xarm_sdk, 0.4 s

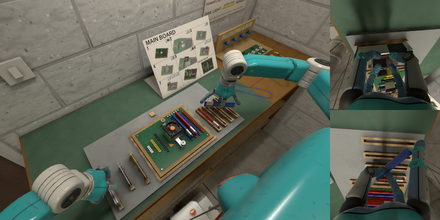R 411 -306 956, 2 -4 -100, -76 65 -4, 0, tips 0 -5 122, 81 0 120, 0 7 122, -79 0 120. L 386 243 964, 17 -23 -96, 71 70 -4, 29, tips 0 21 123, 21 0 123, 0 -21 123, -21 0 123. Base. Camera 158 162 1521, 51 -35 -79, -58 -81 -2
right.set_servo_cartesian([410.7, -305.9, 956.5, -177.9, -1.1, -130.4])
right.set_gripper_position(0)
right.move_thumb(0.0, -5.3, 121.8)
right.move_index(80.8, 0.0, 120.1)
right.move_middle(0.0, 7.4, 122.1)
right.move_ring(-78.9, 0.0, 120.2)
left.set_servo_cartesian([385.6, 243.4, 963.7, -177.6, 16.2, 135.3])
left.set_gripper_position(195)
left.move_thumb(0.0, 21.0, 123.0)
left.move_index(21.2, 0.0, 123.4)
left.move_middle(0.0, -21.4, 123.0)
left.move_ring(-21.2, 0.0, 123.3)
base.move(0.0, 0.0, 0.0)

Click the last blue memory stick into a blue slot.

right.set_servo_cartesian([415.2, -266.1, 958.7, -179.2, -0.1, -95.4])
right.move_thumb(0.0, 17.5, 102.9)
right.move_index(85.6, 0.0, 116.9)
right.move_middle(0.0, -26.2, 91.7)
right.move_ring(-76.0, 0.0, 121.8)
left.set_servo_cartesian([385.9, 243.5, 963.6, -177.6, 16.2, 135.3])
left.set_gripper_position(198)
left.move_thumb(0.0, 21.1, 123.0)
left.move_index(20.9, 0.0, 123.6)
left.move_middle(0.0, -21.7, 122.7)
left.move_ring(-20.8, 0.0, 123.5)
base.move(0.2, 0.0, 0.0)
